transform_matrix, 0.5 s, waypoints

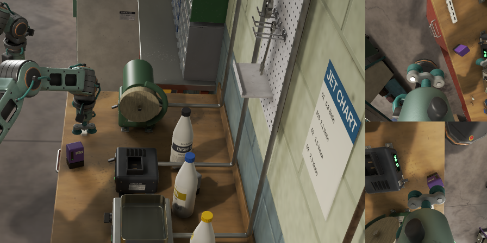R 669 -123 173, 0 1 -100, -75 67 1, 40. L 623 124 303, 0 0 -100, 0 -100 0, 40. Camera -481 -1177 1474, 67 40 -62, 57 -81 10
right matrix: -0.667 -0.745 -0.004 0.669 -0.745 0.667 0.006 -0.123 -0.002 0.007 -1.000 0.173; gripper: 0.040
left matrix: 1.000 0.000 0.001 0.623 0.000 -1.000 0.000 0.124 0.001 0.000 -1.000 0.303; gripper: 0.040

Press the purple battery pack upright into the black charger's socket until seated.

right matrix: -0.510 -0.860 0.003 0.687 -0.860 0.510 0.013 -0.098 -0.013 0.004 -1.000 0.115
left matrix: 1.000 0.000 0.000 0.623 0.000 -1.000 0.000 0.124 0.000 0.000 -1.000 0.303
